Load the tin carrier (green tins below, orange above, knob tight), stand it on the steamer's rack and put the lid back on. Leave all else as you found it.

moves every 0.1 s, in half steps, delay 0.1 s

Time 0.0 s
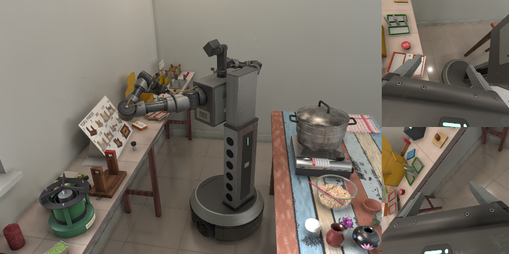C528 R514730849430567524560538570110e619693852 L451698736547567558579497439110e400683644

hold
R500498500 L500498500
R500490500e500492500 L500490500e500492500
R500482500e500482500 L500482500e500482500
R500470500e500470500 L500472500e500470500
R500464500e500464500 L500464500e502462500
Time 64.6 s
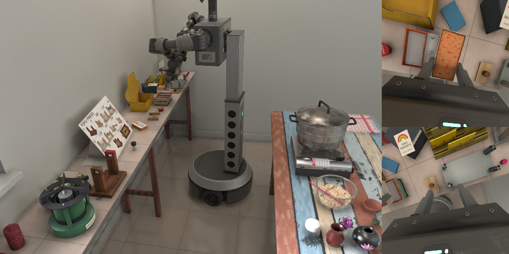C528 R462706908468594511532500595060e503610951 L438727846466594507520500598052e432630799

hold
hold
L500512498
L500526498
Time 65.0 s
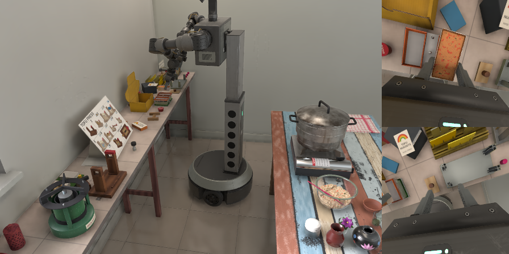C528 R462706909468594511532500595060e503610951 L438728846466594507520500598052e432630799

L500538498
L500540500500500502500
L500534500498500502500
L502526500494500501500
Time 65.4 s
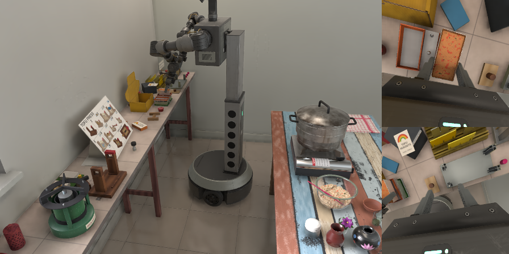C528 R462706909468594511532500595060e503610951 L438736846465594506520501598052e433636800

L502516502486500502500
L502512502481500504500
L502504502483500504500
L502502502490500503500
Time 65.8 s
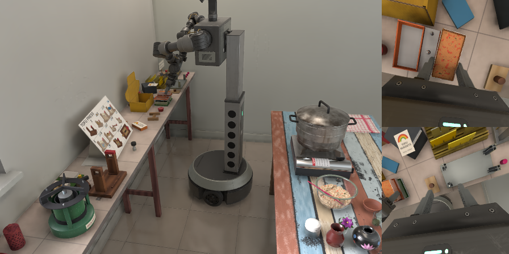C528 R462706909468594511532500595060e503610951 L438738846464593497519511597052e439638806

hold
hold
hold
hold
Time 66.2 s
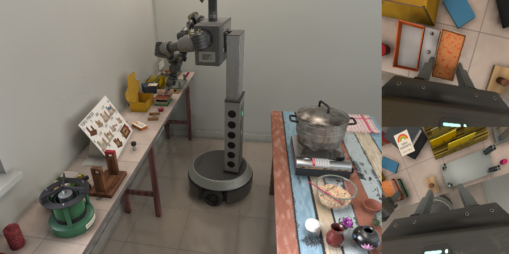C528 R462706908468594511532500595060e503610951 L438738846463593495519513597052e440639807

hold
hold
hold
L500500502
hold
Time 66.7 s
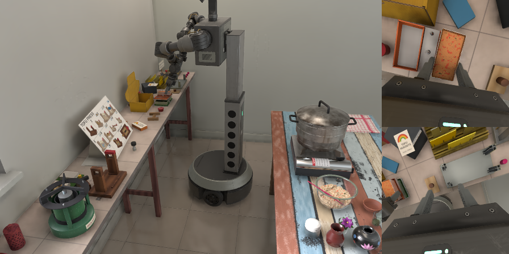C528 R462706909468594511532500595060e503610951 L438738846463593495519513597052e440639807

hold
L500500500
hold
hold
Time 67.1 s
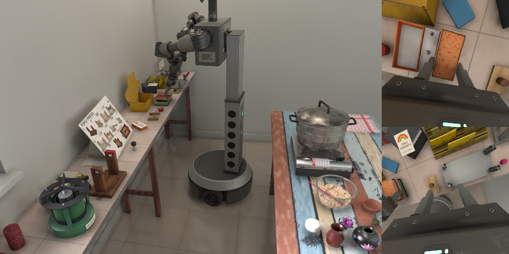C528 R462706909468594511532500595060e503610951 L438739846463593495519513597052e440639807

L500500500500500500512
hold
hold
hold
